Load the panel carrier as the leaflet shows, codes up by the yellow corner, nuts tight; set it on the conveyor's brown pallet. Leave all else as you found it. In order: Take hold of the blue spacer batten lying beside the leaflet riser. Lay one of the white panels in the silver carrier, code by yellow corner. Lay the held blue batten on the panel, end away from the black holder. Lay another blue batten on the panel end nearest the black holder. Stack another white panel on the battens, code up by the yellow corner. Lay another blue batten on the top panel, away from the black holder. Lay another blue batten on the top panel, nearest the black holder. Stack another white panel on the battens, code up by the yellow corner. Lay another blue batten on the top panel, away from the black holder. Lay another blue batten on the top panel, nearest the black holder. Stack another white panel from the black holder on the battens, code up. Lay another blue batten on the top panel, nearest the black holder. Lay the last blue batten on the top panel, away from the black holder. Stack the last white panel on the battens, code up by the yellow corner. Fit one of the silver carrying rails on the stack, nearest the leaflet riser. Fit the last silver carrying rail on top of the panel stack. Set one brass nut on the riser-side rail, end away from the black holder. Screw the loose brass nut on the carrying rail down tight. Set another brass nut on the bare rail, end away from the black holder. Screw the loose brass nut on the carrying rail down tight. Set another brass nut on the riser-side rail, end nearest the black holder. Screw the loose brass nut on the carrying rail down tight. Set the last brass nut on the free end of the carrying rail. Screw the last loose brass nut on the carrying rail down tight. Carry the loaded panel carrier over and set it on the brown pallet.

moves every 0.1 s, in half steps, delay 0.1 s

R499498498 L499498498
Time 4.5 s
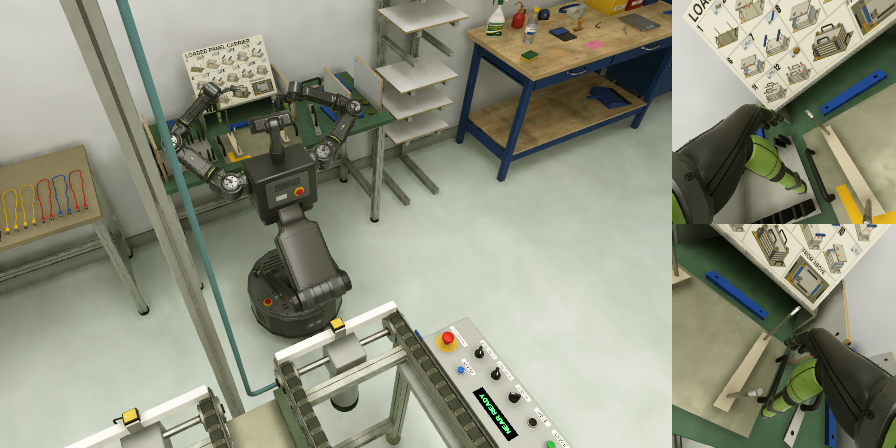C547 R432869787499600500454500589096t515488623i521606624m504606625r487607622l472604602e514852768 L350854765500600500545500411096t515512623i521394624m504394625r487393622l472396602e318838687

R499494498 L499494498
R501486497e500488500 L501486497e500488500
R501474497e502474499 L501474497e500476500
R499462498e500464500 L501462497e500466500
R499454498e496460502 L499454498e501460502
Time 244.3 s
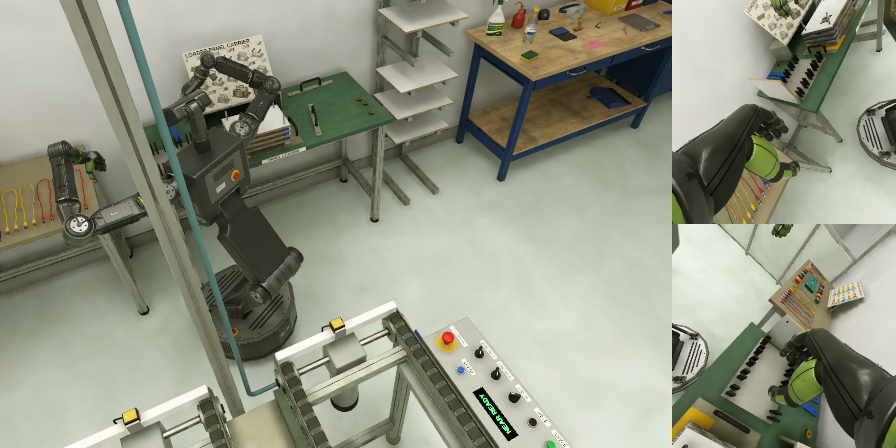C547 R336823735499600501415500448050t515514624i521579625m504579625r487580622l473581609e418813758 L263822622500600500486500401050t515486625i521421626m504421626r487420622l472418610e278809536

R439548540505502502500
R435556546506502504500
R436560548506502504500
R436560548506502504500
R436560548506502504500e460506508
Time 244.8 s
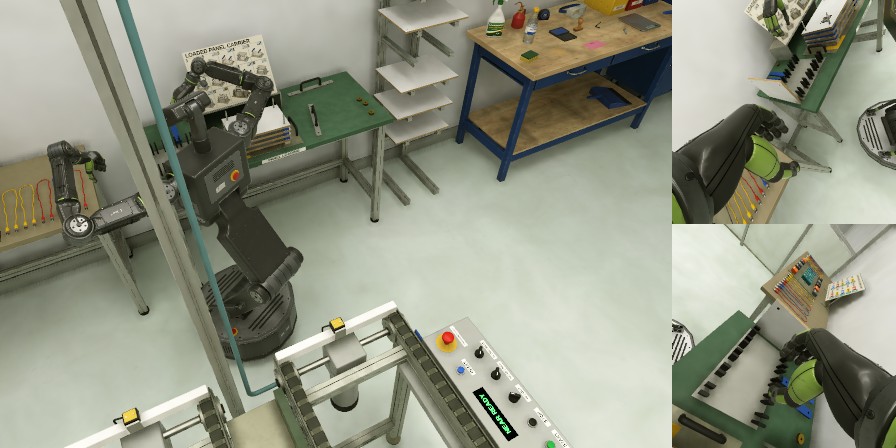C547 R318837747498600504414500449050t515514624i521579625m504579625r487580622l473581609e407815761 L263822622500600500486500401050t515486625i521421626m504421626r487420622l472418610e278809536

R434560549508502503500
R434560549508502503500
R436560548506500504500
R436560550507500506500
R436560548507502506500
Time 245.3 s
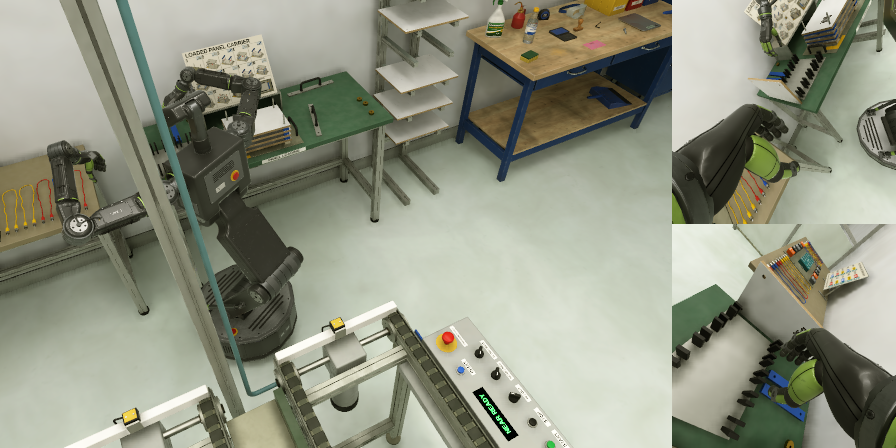C547 R299854760495599509414501450050t515514624i521579625m504579625r487580622l473581609e393819762 L263822622500600500486500401050t515486625i521421626m504421626r487420622l472418610e278809536

R436558548508502503500e434516497
R436558548508502503500e433518495
R434558549506502504500e426524489
R434560549507502506500e427526485
R437560547506502504500
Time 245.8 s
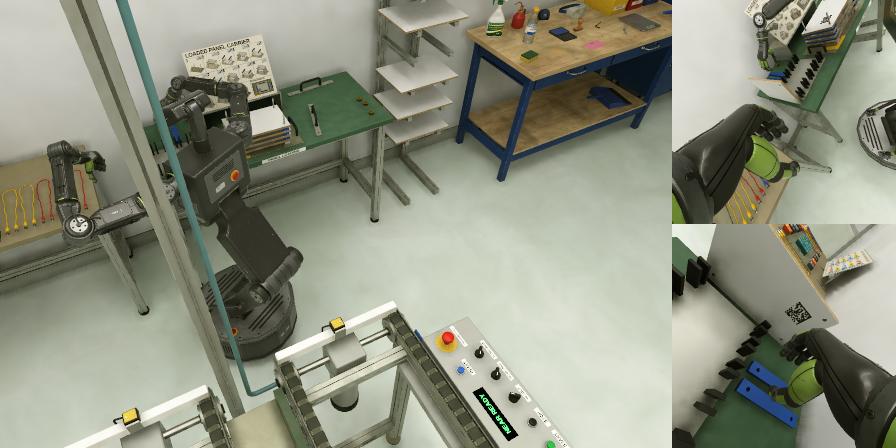C547 R281871774493599514413500451050t515514624i521579625m504579625r487580622l473581609e374825760 L263822622500600500486500401050t515486625i521421626m504421626r487420622l472418610e278809536

R444558543506502504500
R457552533506502504500
R474546521
R489526511503500501500
R499508503
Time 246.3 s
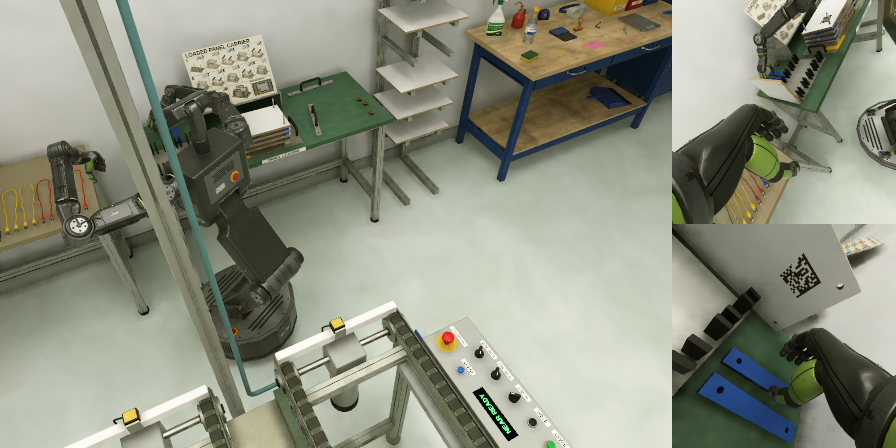C547 R268886783491598517412500452050t515514624i521579625m504579625r487580622l473581609e359832754 L263822622500600500486500401050t515486625i521421626m504421626r487420622l472418610e278809536

R502498499
hold
hold
hold
R506514504t500505500i500498500m500499500r500496500l499497500
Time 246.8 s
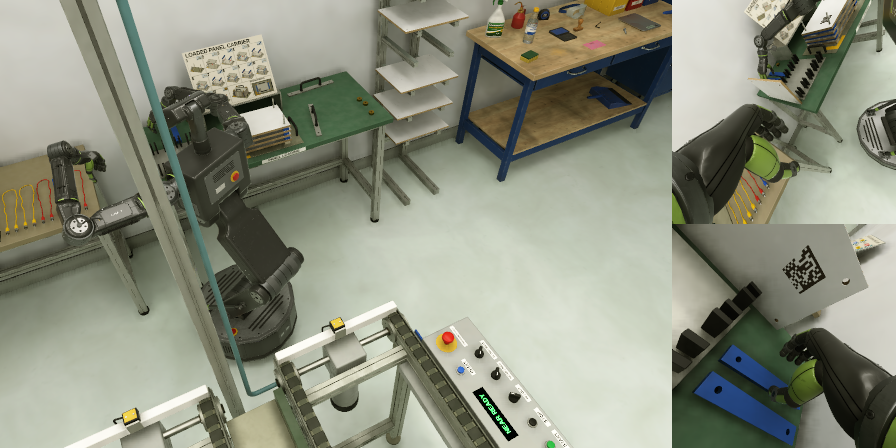C547 R268886783490598518412500452050t515514624i521579625m504579625r487580622l473581609e359832754 L263822622500600500486500401050t515486625i521421626m504421626r487420622l472418610e278809536

R509530507t501519497i500490499m500495499
R507538506t500507500i500497500m500498500l500497500
R503536503t502520495i499489498m500493499
R504532500t499492502i500502501m500499501
R504526500
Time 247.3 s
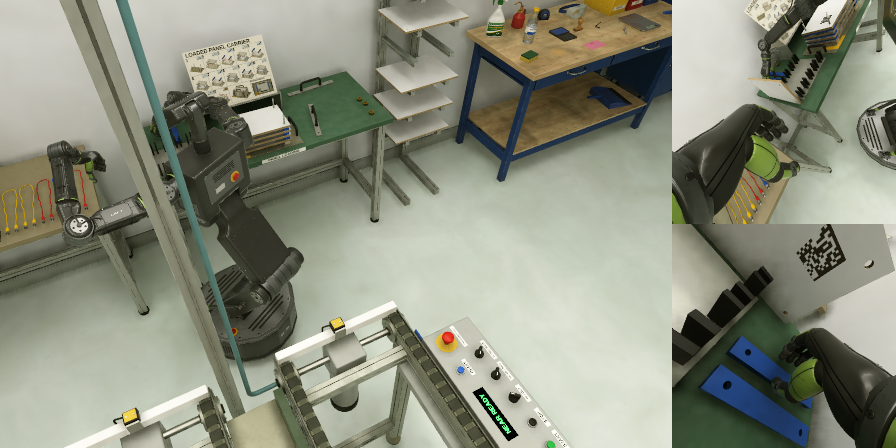C547 R269895784490598518412500452025t516531622i521570624m504573625r487576622l473578609e358837753 L263822622500600500486500401050t515486625i521421626m504421626r487420622l472418610e278809536

R504520498t499485503
Rt500487502i500502500
R501510502498500501500t501495500
Rt501500500
Rt500502500
